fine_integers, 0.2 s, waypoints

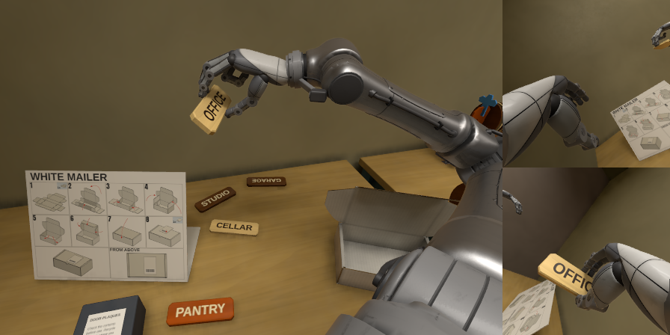R 522 -332 467, 53 45 -72, 56 46 69, 46, tips 13 19 134, 26 81 135, 7 82 135, -11 46 60. L 522 330 467, 52 -45 -73, -56 47 -69, 75, tips 11 -6 134, 25 -96 135, 7 -96 135, -11 -97 131. Base. Head -42 36. Camera 119 -59 653, 60 -54 -59, -67 -74 0
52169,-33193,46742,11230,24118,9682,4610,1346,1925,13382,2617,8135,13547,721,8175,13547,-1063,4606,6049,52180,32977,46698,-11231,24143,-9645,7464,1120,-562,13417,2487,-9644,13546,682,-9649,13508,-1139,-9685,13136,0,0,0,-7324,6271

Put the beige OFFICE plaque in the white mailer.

52162,-33219,46755,11235,24119,9680,3131,1346,4229,12881,2448,6950,13344,631,7084,13296,-1061,4568,6057,52168,33001,46696,-11229,24138,-9631,7469,1084,-566,13414,2487,-9685,13542,678,-9683,13509,-1135,-9703,13136,-163,-692,-1130,-7322,6271
